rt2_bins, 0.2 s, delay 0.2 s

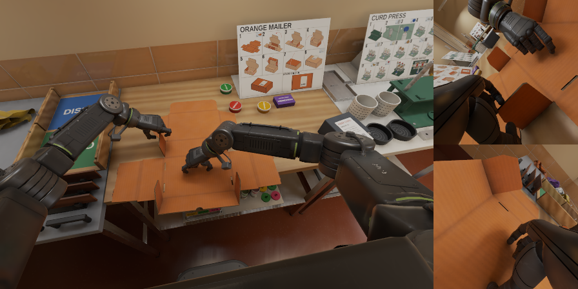R 459 -2 10, 1 0 -100, 6 100 0, 43, tips 12 2 99, 13 77 101, 5 37 63, -8 34 55, -18 33 50. L 598 114 55, 10 -15 -98, 7 99 -14, 18, tips 14 -18 90, 14 -61 91, 6 -37 61, -8 -33 55, -18 -33 50. Base. Head -10 54. Camera 123 -12 624, 58 -10 -81, -17 -98 0

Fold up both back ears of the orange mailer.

0 128 128 128 128 128 128 101 128 128 128 127 128 127 128 128 128 128 128 128 128 128 128 128 128 128 128 128 128 227 128 128 128 128 131 128 128 128 128 128 128 128 128 128 128 128 128 128 128 128
